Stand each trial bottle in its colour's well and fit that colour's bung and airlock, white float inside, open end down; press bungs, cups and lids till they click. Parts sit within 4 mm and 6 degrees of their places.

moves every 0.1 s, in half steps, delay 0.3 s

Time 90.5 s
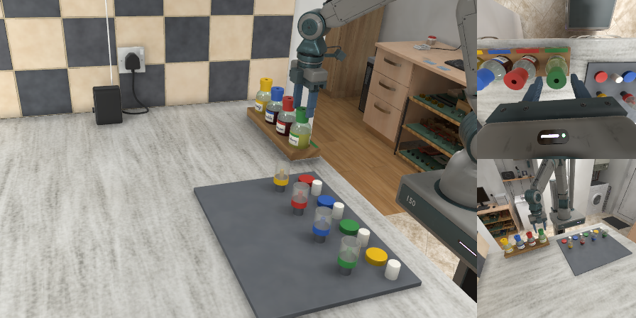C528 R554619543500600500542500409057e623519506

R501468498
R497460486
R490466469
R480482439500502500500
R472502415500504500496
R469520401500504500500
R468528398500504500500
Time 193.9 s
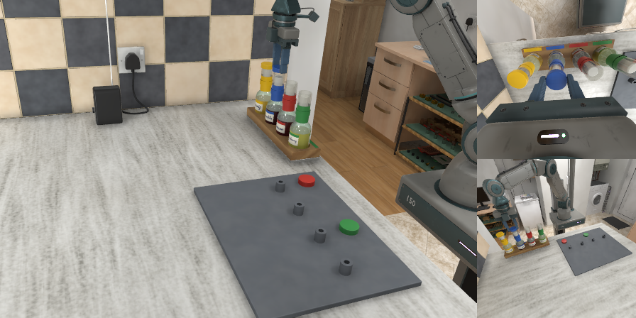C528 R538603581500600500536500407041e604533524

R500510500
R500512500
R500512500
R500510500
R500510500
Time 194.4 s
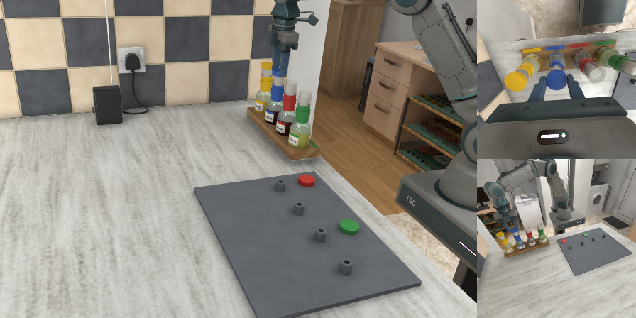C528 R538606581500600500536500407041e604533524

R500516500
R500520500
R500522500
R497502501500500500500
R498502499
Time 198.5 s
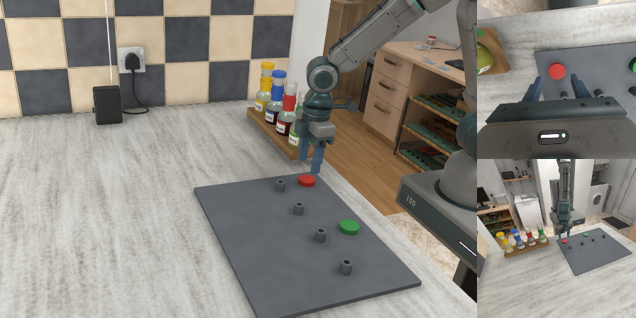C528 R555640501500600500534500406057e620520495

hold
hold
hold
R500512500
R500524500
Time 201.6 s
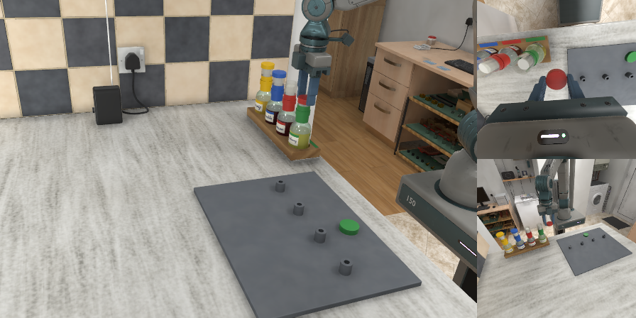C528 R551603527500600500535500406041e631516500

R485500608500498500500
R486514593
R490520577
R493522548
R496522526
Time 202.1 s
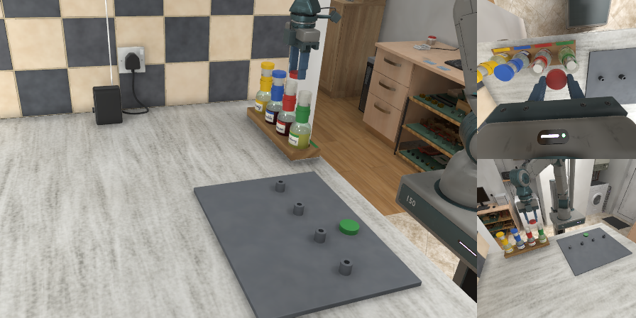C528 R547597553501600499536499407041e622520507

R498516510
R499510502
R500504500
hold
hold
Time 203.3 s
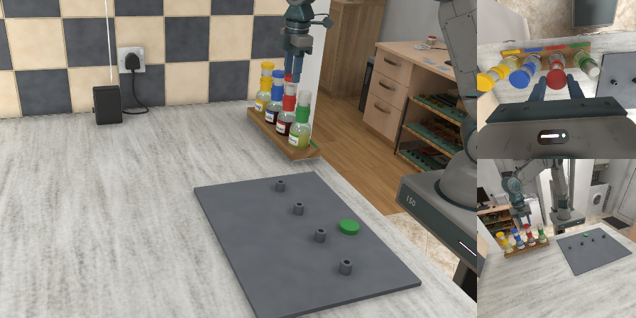C528 R546603562500600500536500407041e616524513

R500510500
R500512500
R500512500
R500510500
R500514500
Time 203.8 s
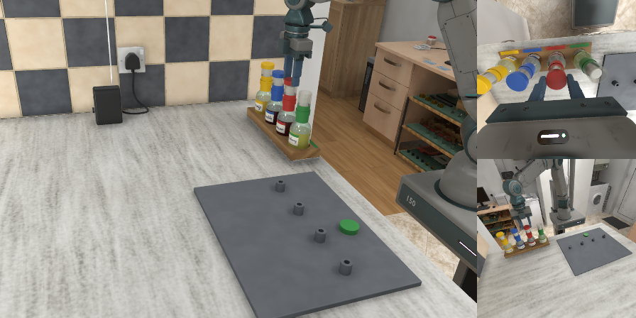C528 R546606562500600500536500407041e615524513

R500518500
R500522500
R497500501500500500500
R498500499
hold
hold
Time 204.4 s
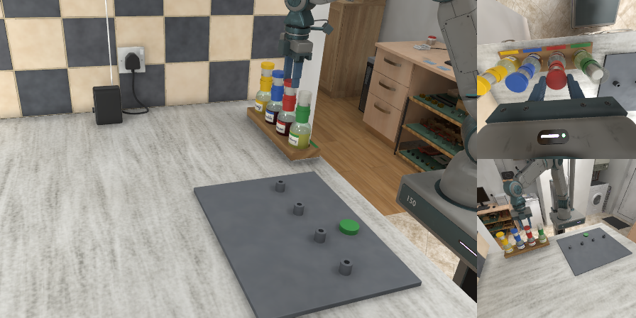C528 R546607562499600500536500407041e615524513

R500502500
hold
R500502500500500500516
hold
hold
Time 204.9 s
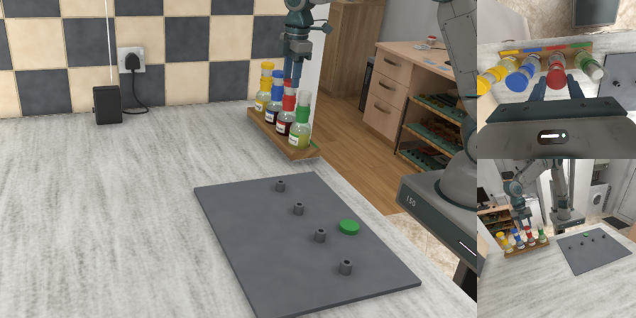C528 R546607562500600500536500407041e615524513

hold
hold
hold
R501480498
R501462496
R507448481
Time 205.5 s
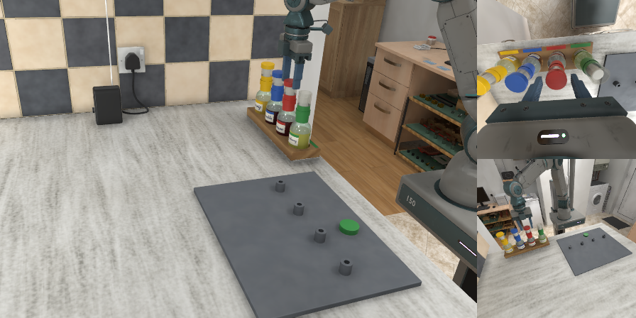C528 R546607562500600500536500407057e615524513

R510448461
R519462428
R524482402
R527498388
R528506386
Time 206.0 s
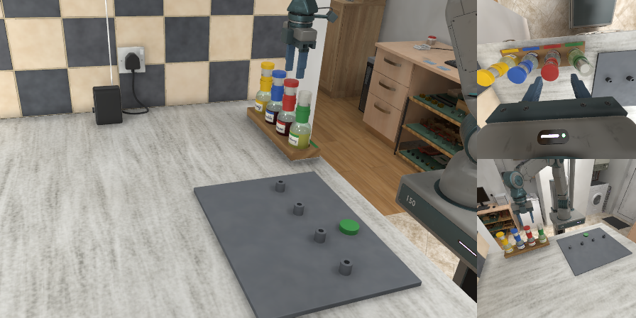C528 R547597557500600500536500407057e619522510

R526514384
R528520385
R528526386
R526530390498502499500
R524536391
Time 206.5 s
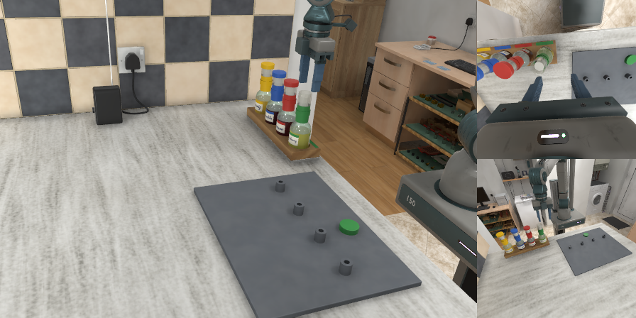C528 R554598528500600501536501407057e634516501

R524542391
R525548394
R526554397
R525560400
R522564401
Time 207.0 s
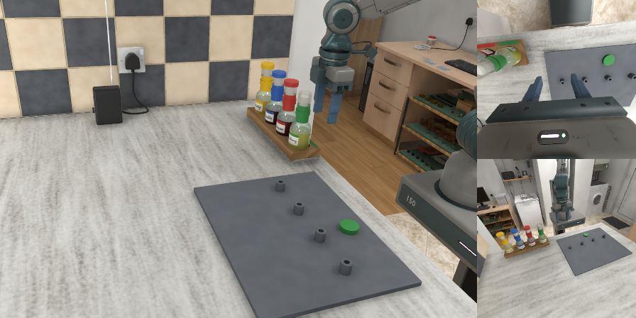C528 R561607500500600500535500406057e642514497

R521566405
R522570408
R523572410
R520574412
R516568423
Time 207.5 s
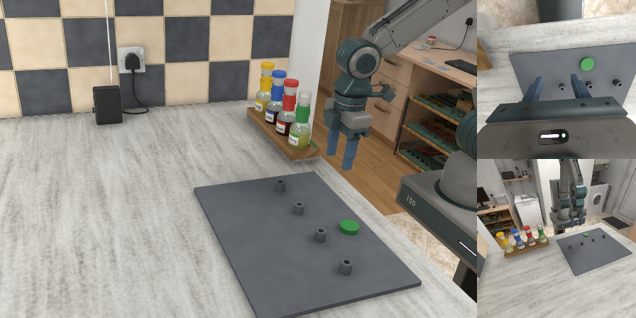C528 R567623475500600500535500406057e639514493

R515562437
R511548459
R507534477
R501520492
R501512498
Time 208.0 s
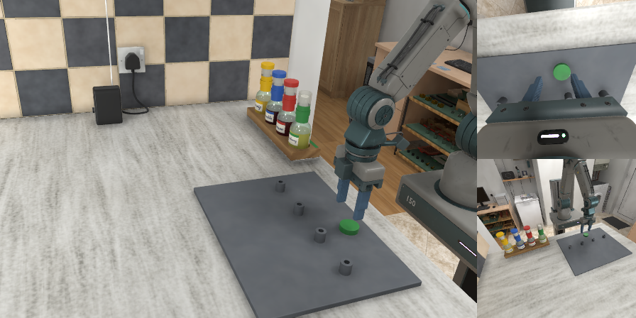C528 R572640456500600501534500406057e628518485

R500506500
hold
hold
hold
R499512502
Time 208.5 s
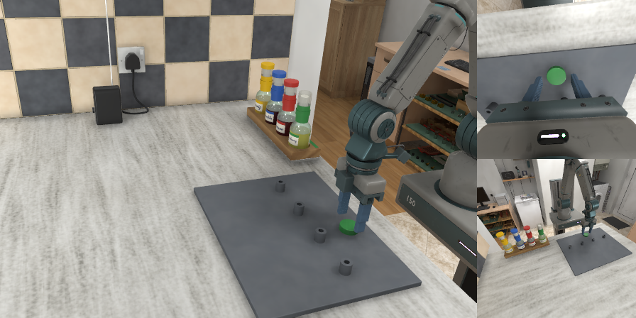C528 R572645454500600500535500406057e624520482

R500524500
R500526500
R500518500
hold
hold
hold
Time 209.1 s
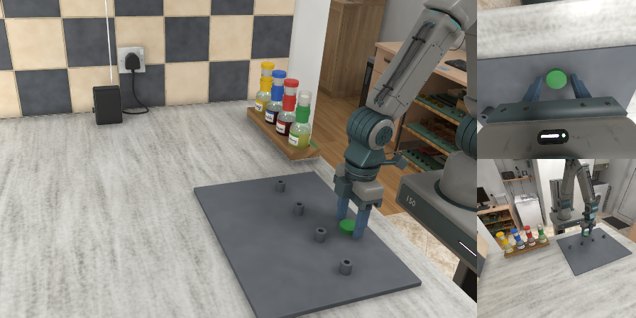C528 R572649454500600500535500406057e621521481

R500500500500500500460
R498500499500500500460
R498500499500500500460
R500500500500500500490
R501490503500500500490
R500474504500500500490
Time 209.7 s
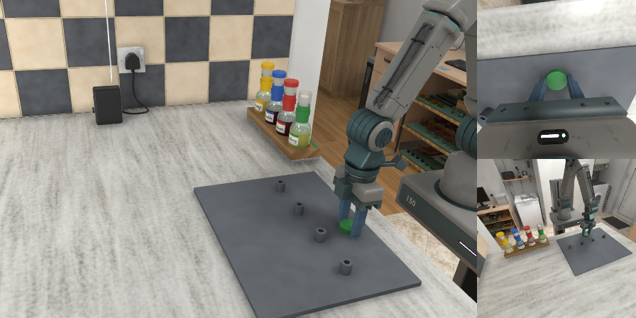C528 R572649454500600500535500406041e620521480

R496454518
R492434540
R487424563
R485424580
R482428587
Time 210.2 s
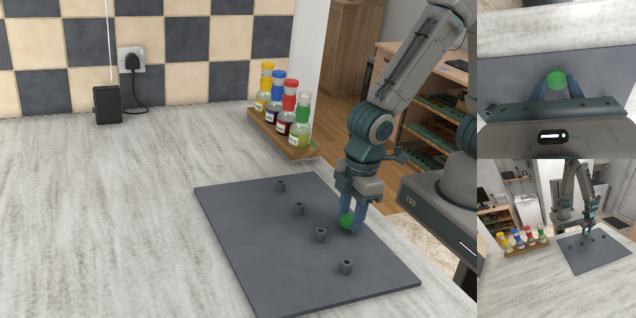C528 R572644455500600500535500406041e624520482

R481430591
R482434594
R481436596
R481440597
R480444599
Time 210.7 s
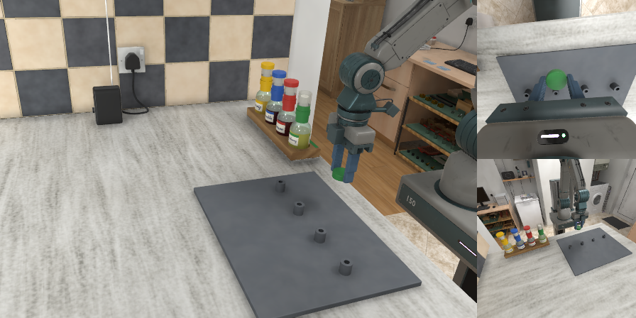C528 R568625475500600500535500406041e637515492

R479450601
R478454603
R478460605
R477464607502498501500
R478468609
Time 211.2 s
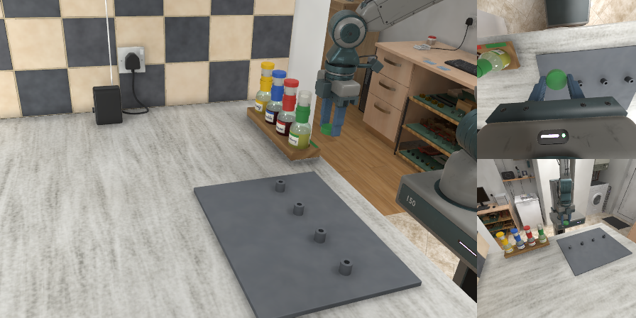C528 R563610499500600499535499406041e642514496

R478472609
R478480603
R481490591
R485500569
R492508544
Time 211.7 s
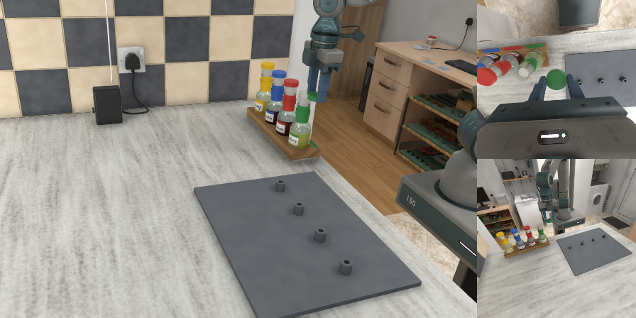C528 R557601527500600500536500407041e637515500

R496512522
R499512508
R499510502
hold
hold
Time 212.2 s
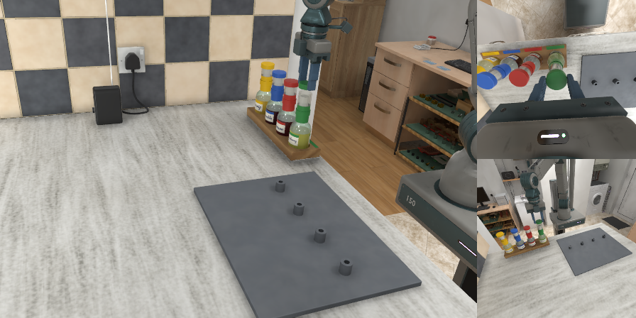C528 R554601543500600500536500407041e629517504

hold
hold
R498504499
R498508499
R500510500
R500510500
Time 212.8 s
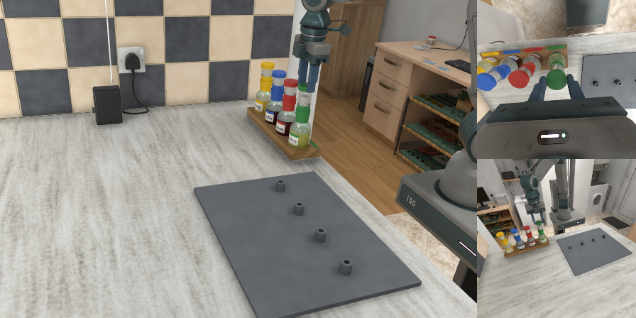C528 R553603543499600500536500407041e629517504

R500510500
R500510500
R500510500
R500510500
R500512500
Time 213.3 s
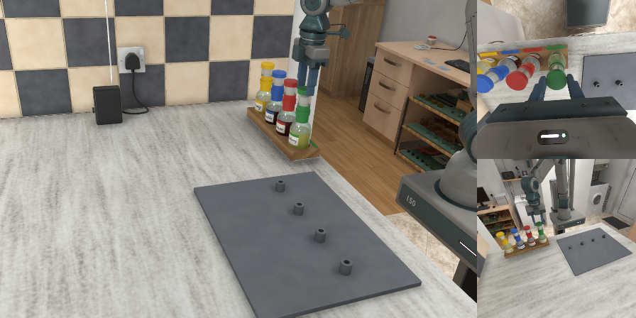C528 R553605543499600500536500407041e628518504

R500512500
R500516500
R498518499
R497500501
R498500499
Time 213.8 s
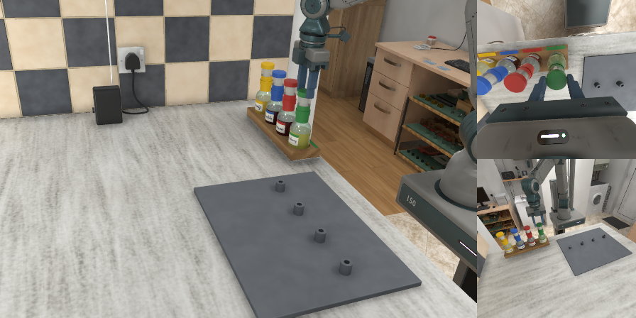C528 R554607543499600500536500407041e627518504

hold
hold
hold
hold
R500502500500500500516
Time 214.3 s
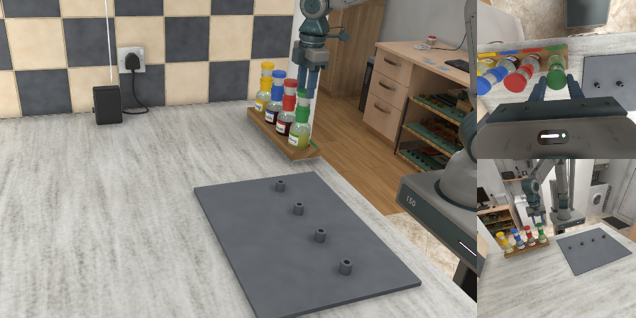C528 R553607543500600500536500407041e627518504

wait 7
R500498500
hold
hold
hold
R500488500
R500472500
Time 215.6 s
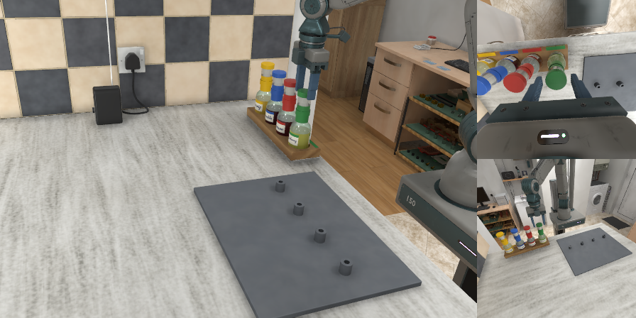C528 R553607543500600500536500407057e627518504

R504448501
R507432503
R517430506
R524440509
R526458510
R522474508
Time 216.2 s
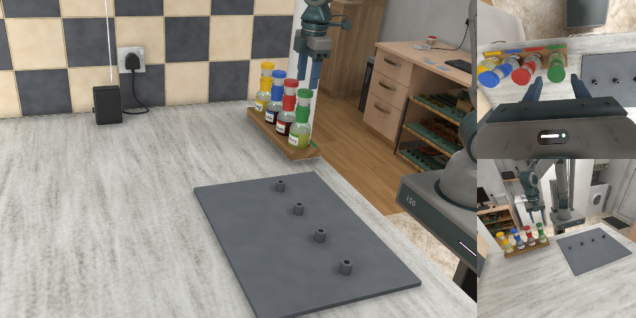C528 R554597543499600500536500407057e630517504

R513490505
hold
R500500500
hold
hold
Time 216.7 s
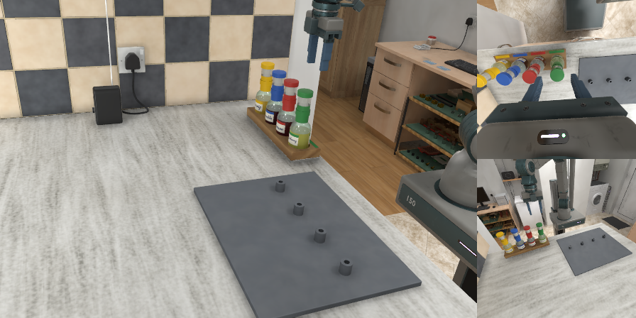C528 R559588545499600500536500407057e636515503

hold
hold
hold
hold
hold
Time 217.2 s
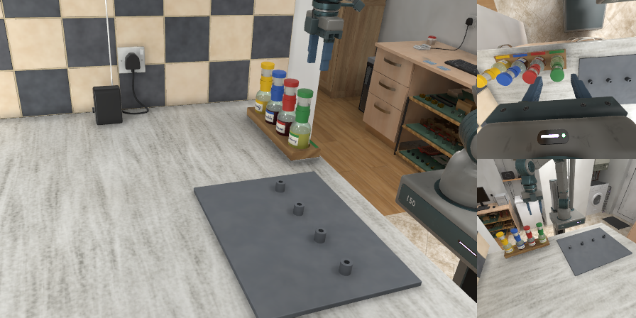C528 R559588545500600500536500407057e636515503

hold
hold
hold
hold
hold
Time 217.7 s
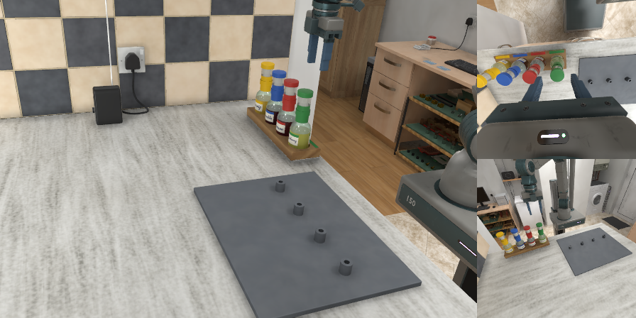C528 R559588545500600500536500407057e636515503

done
